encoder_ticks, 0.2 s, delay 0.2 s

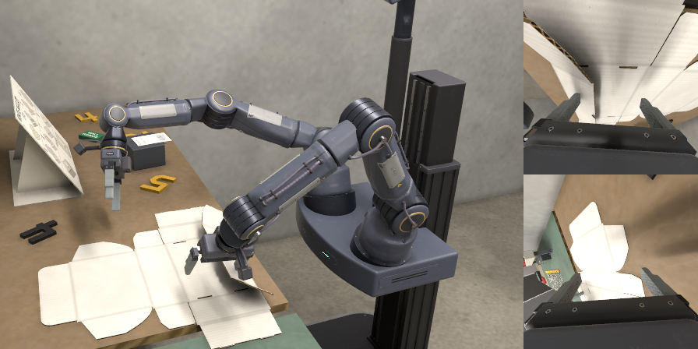R joints 12 65 44 31 -20 77 22, 711 -119 107, 19 65 -74, -21 -71 -67, 110. L joints -1 33 -11 86 23 57 66, 541 177 53, 12 -53 -84, 99 0 15, 110. Torso joints 403. Base. Camera 905 1285 844, -36 -83 -43, -92 39 2
2179,2787,2545,2402,1823,2925,2295,110,2038,2427,1922,3032,2310,2701,2800,110,403,0,0,2048

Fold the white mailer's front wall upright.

2180,2784,2544,2408,1823,2923,2297,73,1969,2351,1879,3152,2234,2675,2872,72,403,0,0,2048
